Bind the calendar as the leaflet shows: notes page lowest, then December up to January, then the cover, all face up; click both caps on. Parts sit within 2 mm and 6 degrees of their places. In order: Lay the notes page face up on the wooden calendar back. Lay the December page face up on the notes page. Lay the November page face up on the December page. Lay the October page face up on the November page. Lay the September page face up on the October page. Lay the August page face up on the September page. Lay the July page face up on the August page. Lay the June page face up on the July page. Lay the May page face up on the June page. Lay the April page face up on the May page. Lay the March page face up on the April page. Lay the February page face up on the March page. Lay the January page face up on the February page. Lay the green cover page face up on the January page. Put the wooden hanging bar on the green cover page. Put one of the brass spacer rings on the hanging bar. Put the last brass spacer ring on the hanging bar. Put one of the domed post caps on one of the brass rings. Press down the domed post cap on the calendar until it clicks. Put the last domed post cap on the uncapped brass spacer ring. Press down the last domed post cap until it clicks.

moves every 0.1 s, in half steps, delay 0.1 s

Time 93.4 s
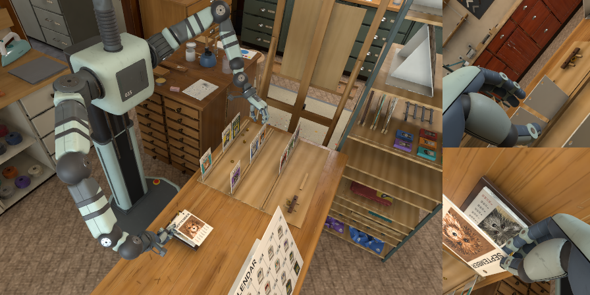C545 R464736376557508582491600497000t513535604i521544605m504545604r492532549e401659379 L551706498516596478425526560033t513484604i520438605m505438605r491466555e500611561

R487532488 L531538562518478511500
R498516501499500498500 L526542552514482510500
L518548540511486507500
L508542523505492503500
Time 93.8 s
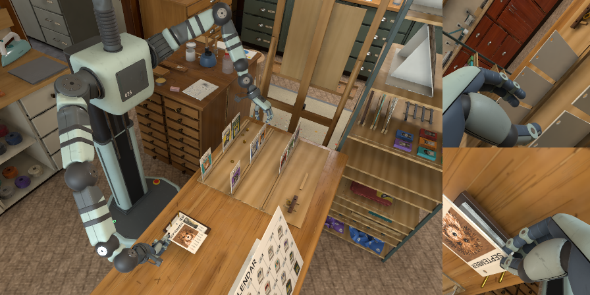C545 R460744372552510585494600492000t513535604i521544605m504545604r492532549e400670383 L557714511511599492414513550033t513484604i520438605m505438605r491466555e502612558

L502532509
L498518501
hold
hold
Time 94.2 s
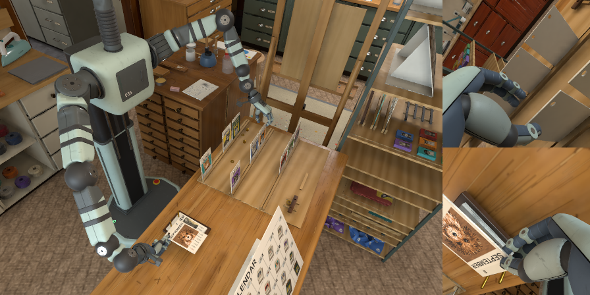C545 R461744372553510584494600492000t513535604i521544605m504545604r492532549e400670383 L558722514509599495412511547033t513484604i520438605m505438605r491466555e505617556

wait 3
R499498504
R498498506
hold
hold
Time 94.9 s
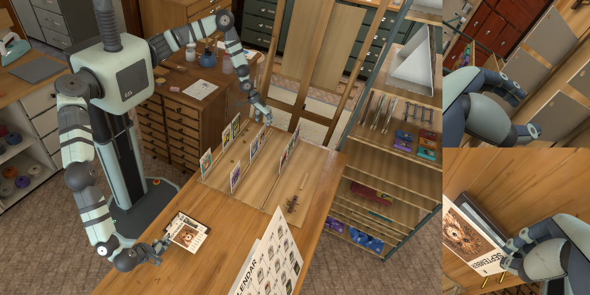C545 R461744372553510584494600492000t513535604i521544605m504545604r492532549e400670382 L558722514509599495412511547033t513484604i520438605m505438605r491466555e505617556

hold
R498492514499502502500 L502510499502500501500t500497500i500502500m500503500
R499490527 L505522497501500502500t500495500i500504500m500505500
R499488537499504502500 L505528497
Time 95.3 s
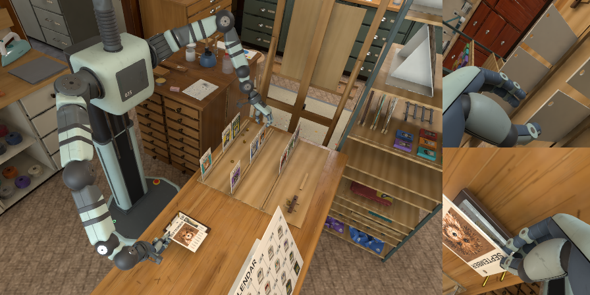C545 R461743374553510584493599492000t513535604i521544605m504545604r492532549e400668382 L559723514509600495412510547031t513482604i520439605m505440605r491466555e505618555

R497488543499504502500 L502530499t500496500i500504500m500505500
R494490546 L502526501500500500500t500497500i500504500m500505500
R493496544e515474500 L499518502t500497500i500504500m500505500e505518495
R493500533500500500500 L498508499t500497500i500504500m500505500e504514499
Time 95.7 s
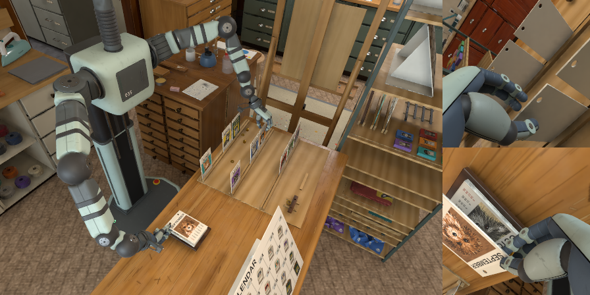C545 R460742383555511583492599492000t513535604i521544605m504545604r492532549e401657378 L560730513508600496412509547020t513478604i520444605m505446605r491466555e507622552

R494500523 Lt500497500i500504500m500505500
R495502513 Lt499497500i500504500m500505500
R499504504 Lt499496500i500504500m500505500
R498504501 L498498501t500496500i500504500m500505500
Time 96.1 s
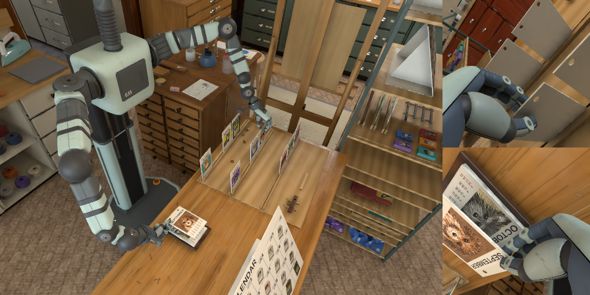C545 R460742386555511583492599492000t513535604i521544605m504545604r492532549e403654379 L560730513508600496412509547011t513474604i520449605m505452605r491466555e508624553

R498502501 Lt500496500i500504500m500505500
R498504501 Lt500496500i500504500m500504500
R499506502 Lt500496500i500504500
R499508502 Li500504500m500501500
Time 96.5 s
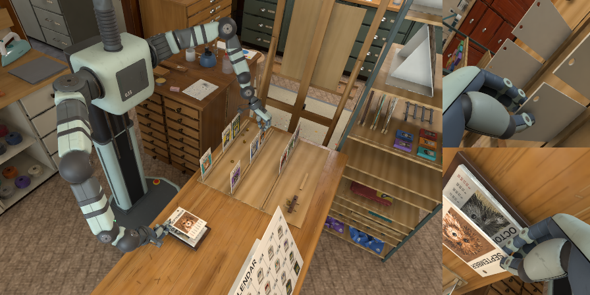C545 R460744386555511583492599492000t513535604i521544605m504545604r492532549e403655379 L560730513508600496412509547002t513470604i520453605m505457606r491466555e507624553

R498510501 Lt500501500i500505500
R498512501 Lt500495498i499501499m499504498
R498514501 Lt501488496i499503498m499507496r500500498
R498512501 Lt502484494i498504497m499508496
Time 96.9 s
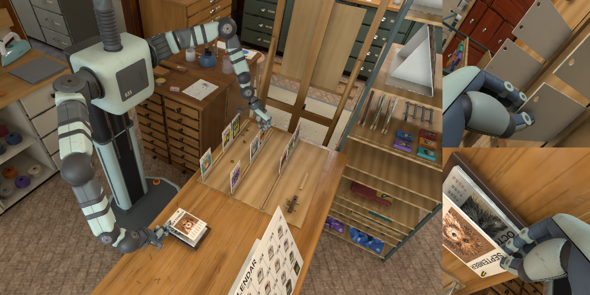C545 R460746386555511583492599492000t513535604i521544605m504545604r492532549e403658379 L560730513508600496412509547000t513469604i519457605m505458606r491466555e507624553

R498508501 Lr500500498
R499504502 Lm500508496r500500498
Lm500509495r500500498
Lt501487495r500500498
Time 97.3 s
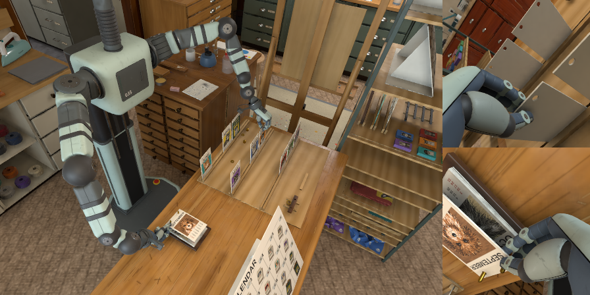C545 R460748386555511583492599492000t513535604i521544605m504545604r492532549e403661380 L560730513508600496412509547000t513467604i519457604m506457606r491466552e507624553

hold
Rt502513494i498493497m500495497 L498496501r500500498
Rt501504498i499498499m500498499 L498486501
Rt500499500i500501500m500501500 L498472501500502500500
R498496501 L498458501497506497500r500499498
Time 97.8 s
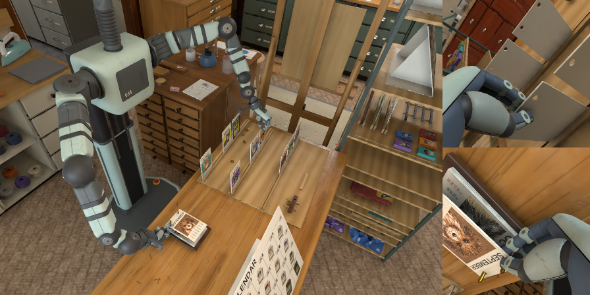C545 R460748386555511583492599492000t513535604i520545605m504545604r492532549e403661380 L560729513508600496412509547000t513467604i519457604m507458605r491466550e507623553

Ri500501500m500501500 L499448502493510494500
R498496501t500499500m500501500 L501454502487516493500
R498494501t500497500i500503500m500503500 L506460500484520490500
R499494498t500494500i500507499m500506500r500500502 L508468500483522487500i500505498r500499499
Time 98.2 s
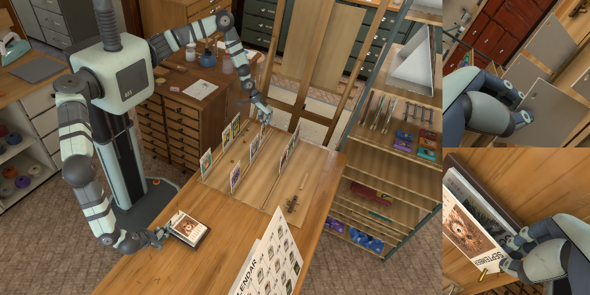C545 R460748386555511583492599492001t513533604i521547606m504547604r492532549e403661380 L560720513511599490416515553000t513467604i519456604m506458605r491465548e504618558

R500494494i500507499m501506501r500501504 L509468498483524487500
R497494487t500496500i499505499 L509468496482524489500
R497490481i499501500r500501504 L507468496482522489500
R494486474m501500500r500501503 L507470498482522489500i499504499
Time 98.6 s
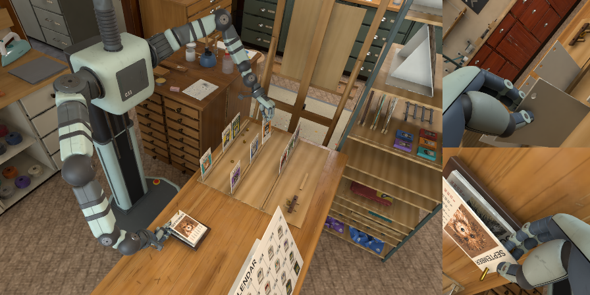C545 R460747385555511583492599492014t513527604i520554605m505553605r492533552e402661380 L563713512516596475428529564000t513467604i520457604m506458605r491464547e502620565

R499478473502502501500i500498500m500499500 L505470497482522489500
R517466505507512504500i500499500 L501470490483522487500
R538452545515520506500r500500501 L492472477485522488500
R548446570519526507500 L479478455486520490500
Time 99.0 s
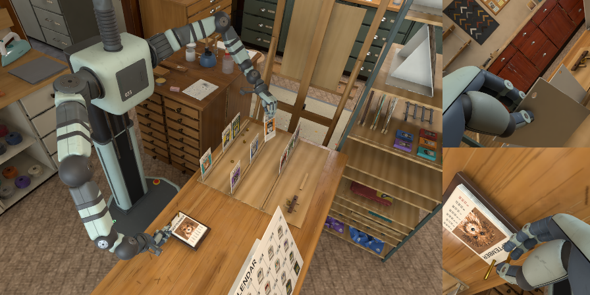C545 R461742381558510581491599495014t513527604i520553605m505553605r492534555e401659379 L564707510519590461442543570000t513467604i520456605m506458605r491464547e502625570

R553444576520528509500 L462484438486518492500
R554442576522528510500 L453484426486516492500
R553444574521528508500 L453486426488516491500
R551444573521528508500 L453488426490516491500
